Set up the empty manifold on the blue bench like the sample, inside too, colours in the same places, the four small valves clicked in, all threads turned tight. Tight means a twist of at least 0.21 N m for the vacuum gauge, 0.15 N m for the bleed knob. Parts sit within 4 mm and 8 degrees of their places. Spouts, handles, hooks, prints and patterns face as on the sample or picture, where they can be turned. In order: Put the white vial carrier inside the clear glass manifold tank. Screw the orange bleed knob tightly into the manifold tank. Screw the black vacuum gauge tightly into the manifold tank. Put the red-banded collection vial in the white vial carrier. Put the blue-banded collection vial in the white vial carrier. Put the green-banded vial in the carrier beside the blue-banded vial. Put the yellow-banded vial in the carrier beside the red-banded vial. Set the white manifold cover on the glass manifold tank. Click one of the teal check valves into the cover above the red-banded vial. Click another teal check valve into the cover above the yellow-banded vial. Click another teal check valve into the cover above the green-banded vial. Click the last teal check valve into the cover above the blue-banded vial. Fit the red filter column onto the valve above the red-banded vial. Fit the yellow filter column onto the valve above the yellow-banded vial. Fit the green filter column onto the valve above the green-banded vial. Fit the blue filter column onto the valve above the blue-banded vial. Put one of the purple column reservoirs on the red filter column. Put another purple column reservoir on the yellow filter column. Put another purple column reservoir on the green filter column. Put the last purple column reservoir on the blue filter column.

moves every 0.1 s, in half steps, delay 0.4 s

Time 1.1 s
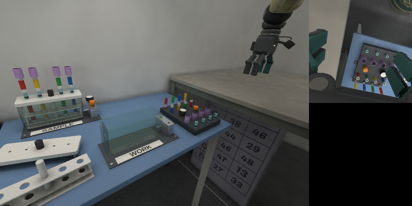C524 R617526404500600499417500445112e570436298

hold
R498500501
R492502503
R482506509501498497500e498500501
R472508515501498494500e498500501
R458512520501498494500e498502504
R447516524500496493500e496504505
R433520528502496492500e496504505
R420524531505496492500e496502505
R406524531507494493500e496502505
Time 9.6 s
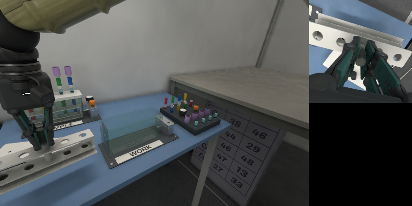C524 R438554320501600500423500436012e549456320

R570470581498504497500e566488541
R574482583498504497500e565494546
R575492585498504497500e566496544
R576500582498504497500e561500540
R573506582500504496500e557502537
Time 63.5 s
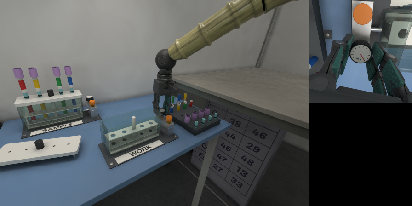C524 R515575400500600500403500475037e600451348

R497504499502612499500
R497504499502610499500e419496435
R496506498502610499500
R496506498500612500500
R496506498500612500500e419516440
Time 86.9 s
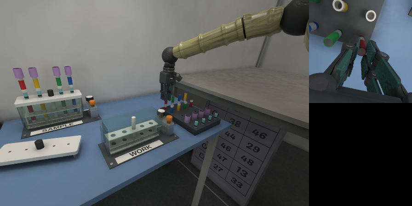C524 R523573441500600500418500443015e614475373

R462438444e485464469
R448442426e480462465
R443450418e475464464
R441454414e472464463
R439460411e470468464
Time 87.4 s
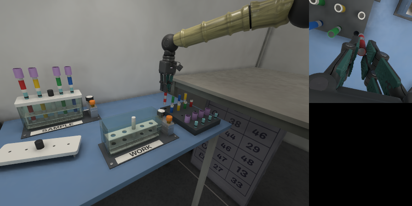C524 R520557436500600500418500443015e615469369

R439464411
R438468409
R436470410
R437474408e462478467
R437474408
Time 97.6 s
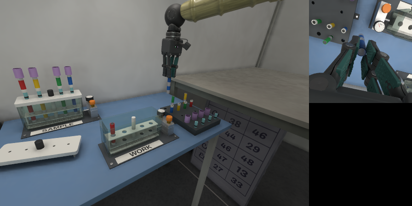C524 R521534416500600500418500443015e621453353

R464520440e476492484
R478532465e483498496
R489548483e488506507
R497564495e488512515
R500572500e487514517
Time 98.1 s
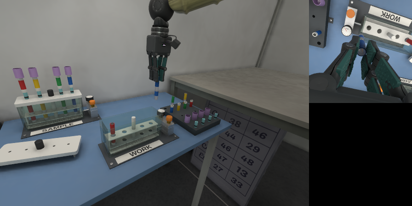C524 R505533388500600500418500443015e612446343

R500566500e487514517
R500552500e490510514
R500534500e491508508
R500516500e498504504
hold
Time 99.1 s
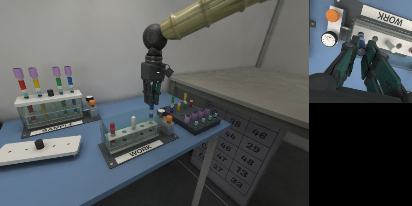C524 R502555383500600500418500443015e606450347

R502524499
R500530500
R500532500
R500534500
R500534500
R499532498
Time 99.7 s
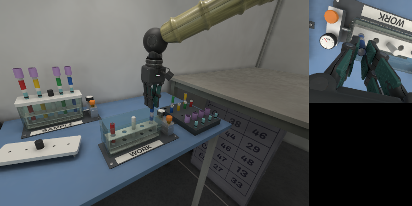C524 R502559383500600500418500443015e605450348

R499524498e495508510
R500516500
R500508500
hold
R500500500
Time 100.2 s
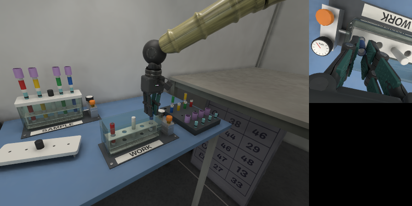C524 R502568383500600500418500443015e602452350

hold
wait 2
R500500500500500500510
R500500500500500500507
hold
hold
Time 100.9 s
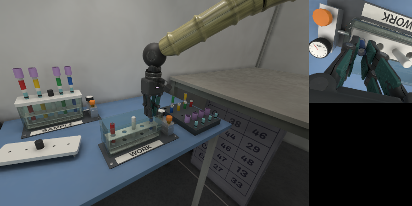C524 R502570383500600500418500443015e602453351

R504490502
R504472502
R505452504
R504442502
R508446516e523492495
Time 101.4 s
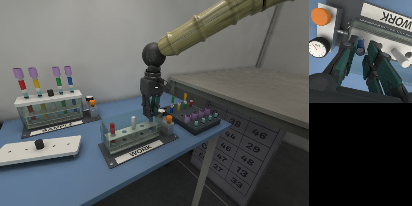C524 R502570383500600500418500443021e601453351

R516458537e528502506
R527472558e530510517
R537484574e531516523
R541492583e530520528
R546498592e529526531
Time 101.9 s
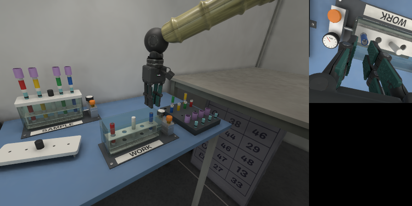C524 R503557386500600500418500443022e606451348

R548502598e526528533
R549506599e524530534
R548512598e521532537
R548516598e517534534
R545518594e514536534
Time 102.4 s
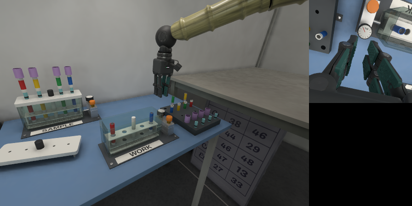C524 R514554408500600499418499443022e614455355

R543520586e510536531
R539524577e508534528
R533526567e504530526
R524530549e502526522
R515534531e502522518
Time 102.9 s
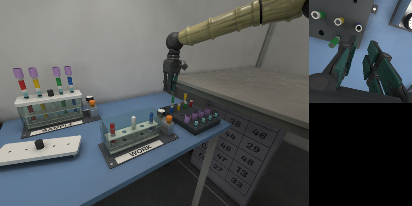C524 R527558434500600499418499443022e620465365

R508540516
R502542506
R497538499
R499528498
R499514498
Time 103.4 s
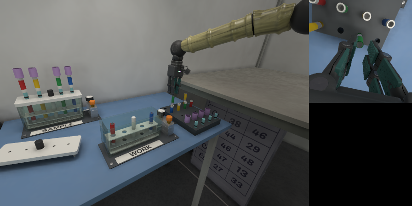C524 R535566448500600499418499443022e621473372

hold
R499500498
hold
hold
R500500500500500500488
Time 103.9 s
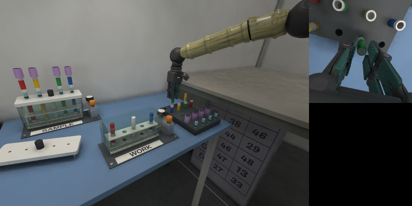C524 R534574449500600499418500443022e620476374

hold
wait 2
R499492498
R499482498500500500494
R499462498
R499442498e509484487
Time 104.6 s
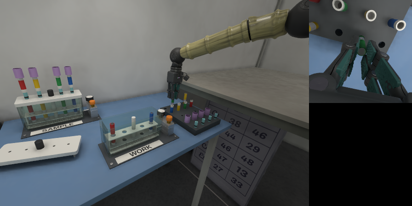C524 R535574449500600499418500443015e620476374

R494430487e508478483
R484430470e503470475
R471434450e495462470
R460438433e492460465
R454444423e488458463
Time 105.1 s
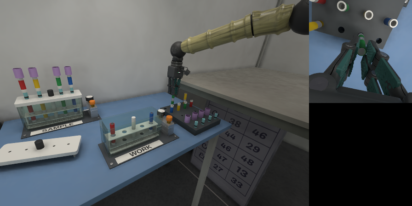C524 R534565448500600500418500443015e620474373

R450450413e484460460
R448454410e484460460
R447456408e482464460
R446460407e480466461
R445466405e477468460
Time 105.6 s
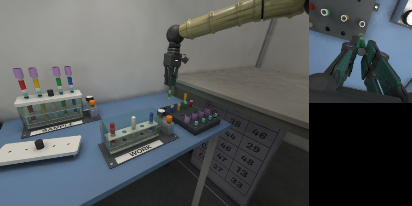C524 R525548432500600500418500443015e619464364

R445468405e474468459
R445472405e471470462
R446474407e471472462
R449482412e470478464
R452490421e471482469
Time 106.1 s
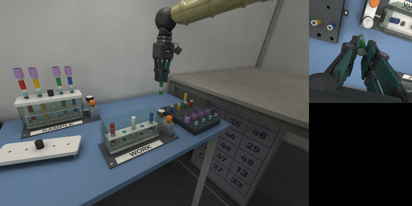C524 R510538407500600500418500443015e614453353

R459500431e473486477
R470514448e479492485
R480530465e482500495
R489548483e485508507
R496566493e485512514
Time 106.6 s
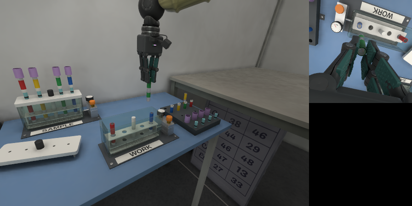C524 R497533384500600500418500443015e606446342

R499574498e485514517
R500568500e485514517
R500554500e488512515
R500534500
R502516499
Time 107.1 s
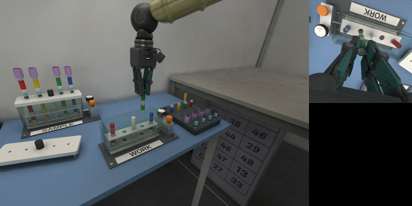C524 R493545377500600500418500443015e600446341

hold
R500500500
hold
hold
hold
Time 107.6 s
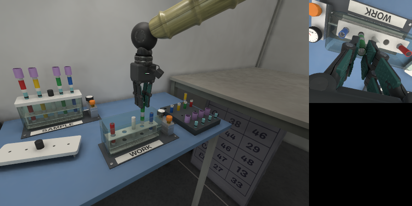C524 R493555377500600500418500443015e598449344

R501506497
R501514497
R500522500
R498528501
R500532500
R500532500
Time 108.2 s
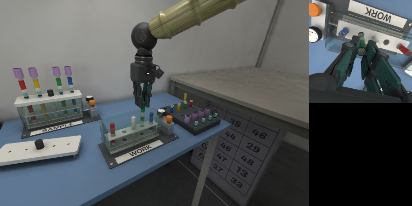C524 R493556377500600500418500443015e597449344

R500532500
R500532500e490510511
R500526500e495510510
R500516500e497506507
R502506499e498502501
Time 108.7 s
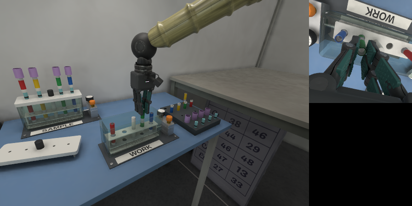C524 R493564377500600500418500443015e595451346

hold
R499500498
hold
hold
hold
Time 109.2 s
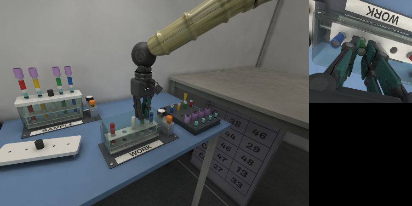C524 R493570377500600500418500443015e593453348

hold
R500500500500500500510
R500500500500500500507
hold
hold
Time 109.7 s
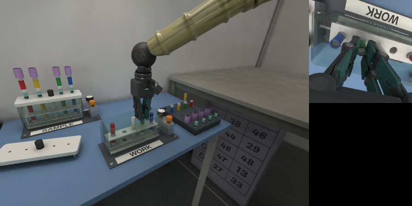C524 R493570377500600500418500443015e593453348

R500490500
R500472500
R500454500
R503444501e520488490
R511448514e527490497
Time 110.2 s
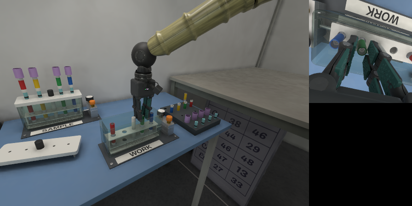C524 R493570377500600500418500443022e593453348

R526454538e536496505
R543464560e545502514
R558476577e553510523
R565486587e553516528
R567492590e551520529
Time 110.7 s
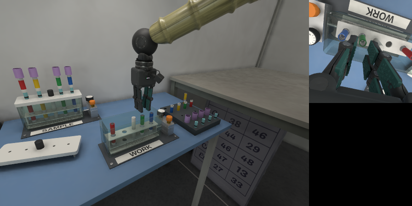C524 R493560378500600500418500443022e598450346

R568496592502500499500e547520529
R568498592e545522530
R567502590e543524530
R565504591e537526529
R567504590e534526528
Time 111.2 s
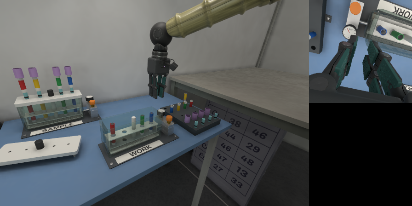C524 R509552399499600499418499443022e611453352

R567506590e534528528
R567508590e530530528
R567508590e527532528
R567510590e524534527
R567516590e521536529
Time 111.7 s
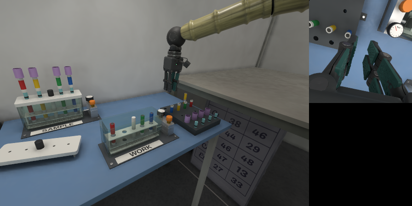C524 R527553424500600499418499443022e623460360

R563520588e516538530
R557526580e511538529
R548534564e509536525
R531540542
R517548523
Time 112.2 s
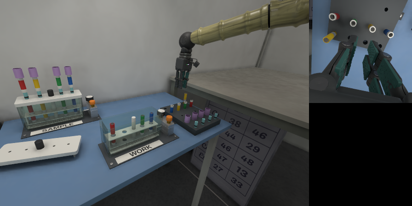C524 R546556449500600499418499443022e630469369

R505554508
R498550501
R496534498
R498516497
hold
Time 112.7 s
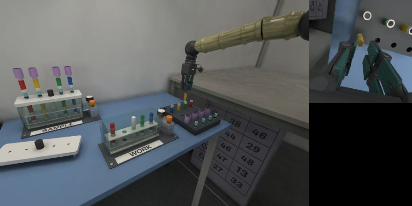C524 R557566464500600499418500443022e632478375

hold
hold
R500500500
hold
R499498498500500500488
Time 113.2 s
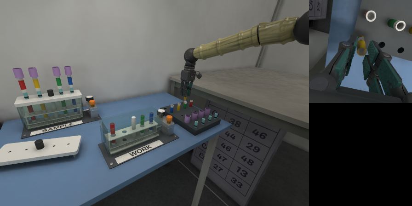C524 R557574464500600500418500443022e632481377

R499498498
hold
hold
R499498498500500500494
R499488498
R499474498
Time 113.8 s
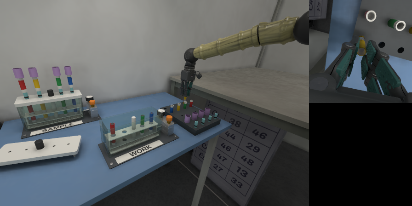C524 R557574464500600500418500443015e632481377

R498448497e506488491
R494426494e505480485
R480420475e498468478
R461426454e491460470
R448436436e487458468
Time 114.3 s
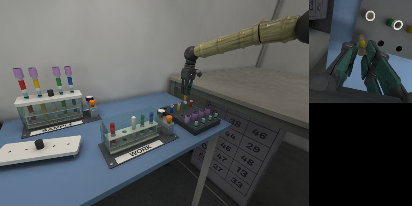C524 R557570464500600500418500443015e632480376

R439446425e483458466
R434456419e479458466
R432462415e477462467
R429466415e475464468
R428472413e471466469
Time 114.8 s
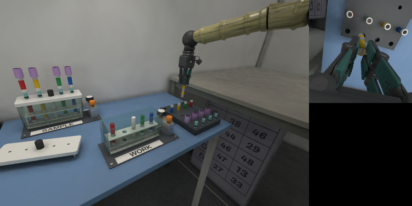C524 R548551453500600500418500443015e631471370

R428474413e468468468
R428476413e466470469
R428476413e464472469
R428478413e462472467
R429480415e461476468
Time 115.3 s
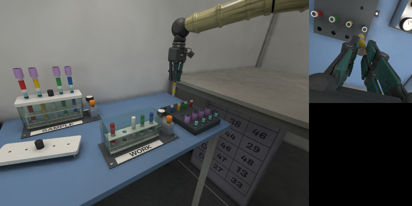C524 R530542431500600500418500443015e624460361

R428480413e458476467
R430482412e456478468
R427482411e455480467
R428484413e453482466
R428488413e450484466
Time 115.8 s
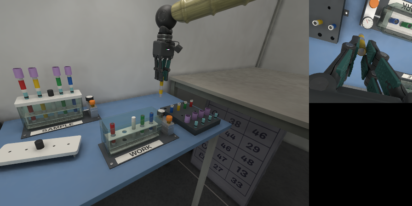C524 R510536407500600500418500443015e614452351

R428490413e450486466
R431494413e448488467
R436502422e451492472
R448512436
R465526456
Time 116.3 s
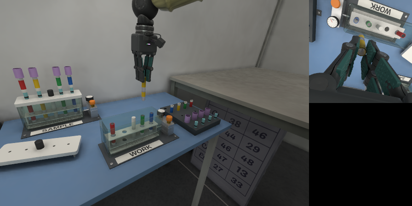C524 R491532383500600500418500443015e601447342

R480540475
R491558489
R499572498
R501572502e487518520
R500562500
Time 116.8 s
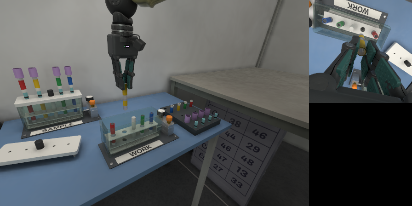C524 R477535366500600501418500443015e588445334

R500546500
R500526500
R502510499
hold
hold
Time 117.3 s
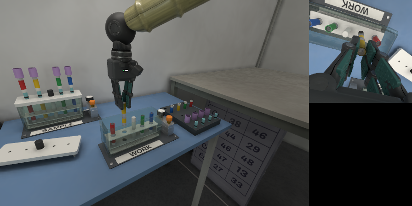C524 R476553366500600500418500443015e583448337

hold
R499506498
R499514498
R499522498
R499528498
R502532499
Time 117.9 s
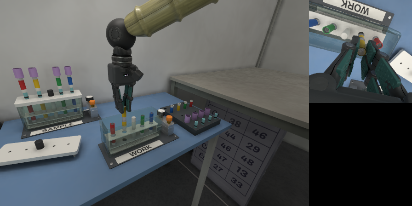C524 R476555366500600500418500443015e583449338

R500534500
R499532498
R499532498e491512513
R500524500
R501516502
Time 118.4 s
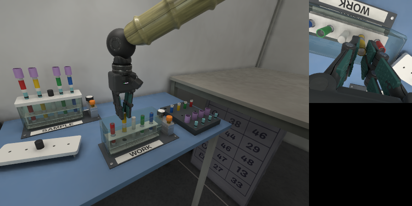C524 R476563366500600500418500443015e580450339

hold
R499502498
hold
hold
hold
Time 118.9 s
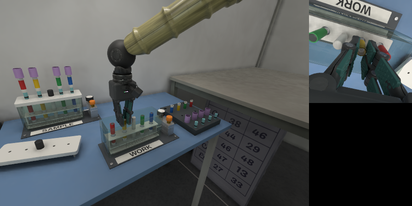C524 R476569366500600500418500443015e578453341

R500498500500500500519
hold
hold
hold
R501496497
R501480497
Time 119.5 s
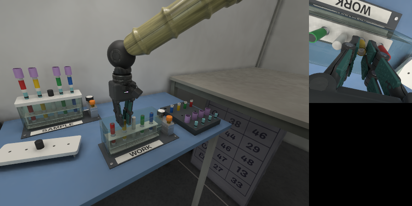C524 R476569366500600500418500443021e578453341

R500462500
R497450499
R491450496
R473464491500504500500
R452480488500510500500
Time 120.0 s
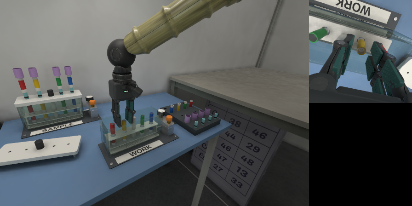C524 R476568365500600500418500443034e579452340

R434496482499510498500e443516489
R422504478499510498500e433524491
R414512476500512500500e424528484
R406520472501512502500e417534481
R401524470501510502500
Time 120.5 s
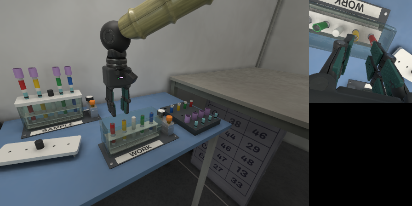C524 R471557364500600500416500446034e577450336

R400528473500510500500
R400530473500510500500
R402530472499510503500
R407530473501510502500
R411530476501512502500e428562484
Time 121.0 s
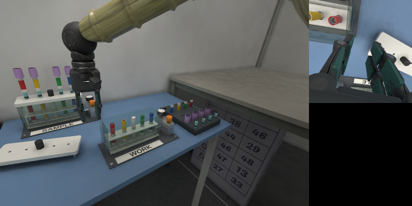C524 R447560357500600500411500455034e555459332

R420528478501512502500e443566503
R432524482499510503500e455568519
R449518487499510503500e469556518
R464512492501510502500e477538508
R482504495
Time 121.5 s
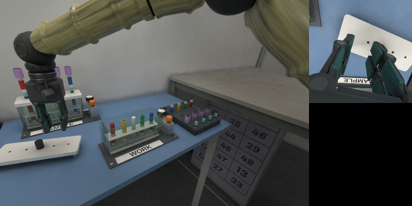C524 R421568350501600500407501464034e532475326

R495500496500502500500
hold
R501500502
hold
hold
